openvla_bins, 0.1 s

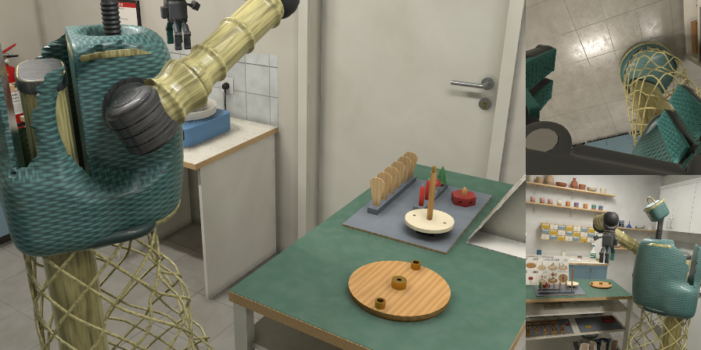R -276 -425 1989, 2 92 39, 34 36 -87, 112. Base. Camera 1667, -2 -92 -39

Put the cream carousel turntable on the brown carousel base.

131 127 124 128 132 130 255 128 128 128
